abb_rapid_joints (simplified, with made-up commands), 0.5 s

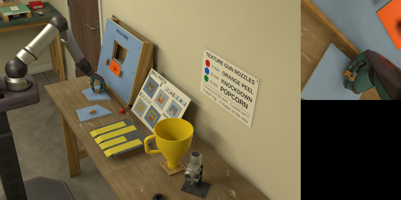R joints -19 61 7 92 95 -26 -83, 571 162 31, -14 -20 -97, 99 -3 -13, 29, tips 15 25 124, 21 67 125, 4 69 125, -12 70 121, -27 72 109. Torso joints 836. Base. Camera -215 -1934 1334, 42 74 -53, 87 -49 1
MoveAbsJ [-19.2,61.1,6.8,91.7,94.6,-26.2,-82.5], v10, fine, tool0;
g_MoveTo 28.6;
Set_thumb [14.6,24.7,124.5];
Set_index [20.9,67.4,124.8];
Set_middle [4.0,69.1,125.4];
Set_ring [-12.2,69.5,121.4];
Set_little [-27.0,71.9,108.8];
Set_torso [836.1];
Set_base [0.0,0.0,0.0];

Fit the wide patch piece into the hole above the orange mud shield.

MoveAbsJ [-19.2,61.3,6.8,91.6,94.7,-26.2,-82.7], v10, fine, tool0;
g_MoveTo 11.1;
Set_thumb [14.8,34.2,124.5];
Set_index [20.8,59.7,125.7];
Set_middle [4.1,58.9,125.5];
Set_ring [-12.2,60.6,121.4];
Set_little [-27.1,63.5,108.9];
Set_base [0.1,0.0,0.0];
